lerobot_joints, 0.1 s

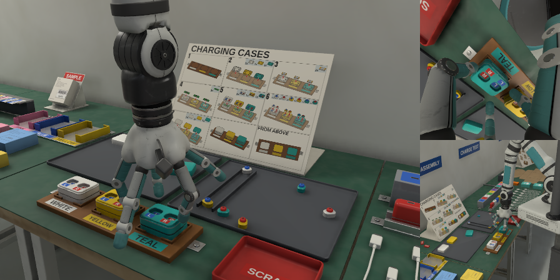R joints -12 37 137 3 1 -94, 400 72 58, 8 2 -100, -23 97 0, 78, tips 0 -47 146, 113 -36 129, 28 38 146, -28 38 146, -112 -37 129. Torso joints 781. Base. Camera 136 -395 370, 57 74 -35, 79 -61 2
{"j1.pos": -11.8, "j2.pos": 37.0, "j3.pos": 136.8, "j4.pos": 2.8, "j5.pos": 1.5, "j6.pos": -94.1, "grip.pos": 49, "thumb_x.pos": 0.0, "thumb_y.pos": -46.5, "thumb_z.pos": 146.4, "index_x.pos": 112.6, "index_y.pos": -36.3, "index_z.pos": 129.2, "middle_x.pos": 27.7, "middle_y.pos": 38.2, "middle_z.pos": 146.3, "ring_x.pos": -27.6, "ring_y.pos": 37.7, "ring_z.pos": 146.2, "little_x.pos": -112.3, "little_y.pos": -36.6, "little_z.pos": 129.2, "t1.pos": 781.3, "forward.pos": 0.0, "left.pos": 0.0, "turn_left.pos": 0.0}

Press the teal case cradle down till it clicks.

{"j1.pos": -11.8, "j2.pos": 37.3, "j3.pos": 133.9, "j4.pos": 0.3, "j5.pos": 8.4, "j6.pos": -91.5, "grip.pos": 39, "thumb_x.pos": 0.0, "thumb_y.pos": -37.3, "thumb_z.pos": 139.3, "index_x.pos": 112.3, "index_y.pos": -36.3, "index_z.pos": 129.6, "middle_x.pos": 22.1, "middle_y.pos": 30.5, "middle_z.pos": 139.2, "ring_x.pos": -22.0, "ring_y.pos": 30.5, "ring_z.pos": 139.2, "little_x.pos": -112.8, "little_y.pos": -37.1, "little_z.pos": 128.8, "t1.pos": 781.3, "forward.pos": 0.1, "left.pos": 0.1, "turn_left.pos": 0.0}
